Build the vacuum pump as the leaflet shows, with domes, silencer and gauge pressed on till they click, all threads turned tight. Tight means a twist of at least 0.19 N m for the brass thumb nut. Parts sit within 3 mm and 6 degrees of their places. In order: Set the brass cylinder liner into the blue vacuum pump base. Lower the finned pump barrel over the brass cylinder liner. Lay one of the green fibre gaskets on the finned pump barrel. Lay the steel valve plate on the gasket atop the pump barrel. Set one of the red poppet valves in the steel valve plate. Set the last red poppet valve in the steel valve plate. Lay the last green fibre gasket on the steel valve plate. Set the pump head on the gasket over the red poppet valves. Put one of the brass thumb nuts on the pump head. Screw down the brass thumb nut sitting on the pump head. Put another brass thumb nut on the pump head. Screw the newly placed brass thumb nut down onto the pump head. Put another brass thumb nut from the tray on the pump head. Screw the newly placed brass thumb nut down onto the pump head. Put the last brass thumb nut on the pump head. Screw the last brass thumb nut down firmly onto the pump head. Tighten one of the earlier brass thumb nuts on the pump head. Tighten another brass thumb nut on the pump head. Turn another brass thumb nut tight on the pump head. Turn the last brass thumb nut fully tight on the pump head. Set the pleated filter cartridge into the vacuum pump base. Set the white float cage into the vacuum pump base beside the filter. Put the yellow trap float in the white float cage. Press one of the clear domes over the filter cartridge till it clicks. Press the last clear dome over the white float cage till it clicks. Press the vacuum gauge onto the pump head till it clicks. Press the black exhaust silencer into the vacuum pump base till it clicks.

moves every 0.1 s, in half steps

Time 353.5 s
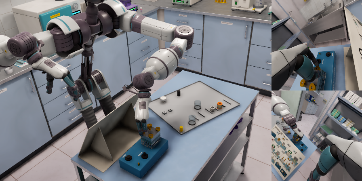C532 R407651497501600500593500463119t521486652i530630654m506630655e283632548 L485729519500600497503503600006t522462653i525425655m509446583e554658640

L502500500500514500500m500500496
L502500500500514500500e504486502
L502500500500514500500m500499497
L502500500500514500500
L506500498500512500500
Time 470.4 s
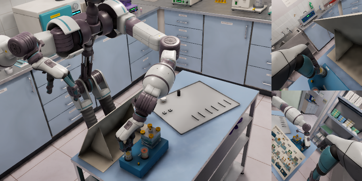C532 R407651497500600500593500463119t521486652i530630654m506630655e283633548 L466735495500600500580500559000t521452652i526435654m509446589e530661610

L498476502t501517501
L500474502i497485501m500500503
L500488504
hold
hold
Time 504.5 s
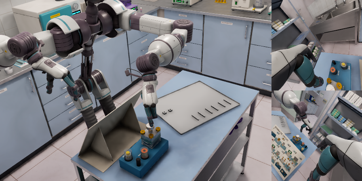C532 R407651497500600500593500463119t521486652i530630654m506630655e283632548 L496698506500600500489500599046t521487653i521397655m509445593e551645633

hold
L500500500
hold
hold
hold
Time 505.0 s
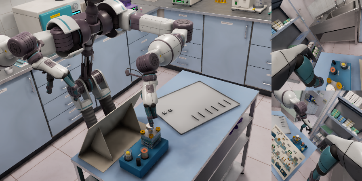C532 R407651497500600500593500463119t521486652i530630654m506630655e283632548 L496698506500600500489500599046t521487653i521397655m509445593e551645633

done
